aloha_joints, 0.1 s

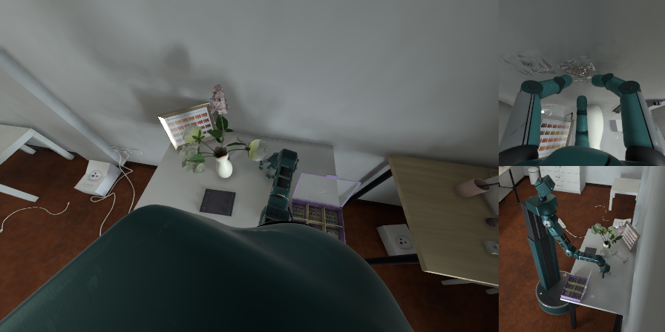R joints -21 23 73 8 -63 -150, 500 251 35, -21 40 -89, -97 -1 23, 37, tips 0 -27 153, 23 13 153, -23 13 153. Torso joints 679. Base. Head 38 58. Camera 84 43 809, 42 33 -85, 62 -79 0
[-0.374, 0.405, 1.275, 0.139, -1.103, -2.611, 0.25, 0.000, -0.027, 0.153, 0.023, 0.013, 0.153, -0.023, 0.013, 0.153, 0.679, 0.000, 0.000, 0.000, 0.665, 1.013]

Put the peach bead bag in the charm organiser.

[-0.376, 0.404, 1.233, 0.140, -1.060, -2.615, 0.25, 0.000, -0.027, 0.153, 0.023, 0.014, 0.153, -0.023, 0.014, 0.153, 0.679, 0.000, 0.000, 0.000, 0.664, 1.013]
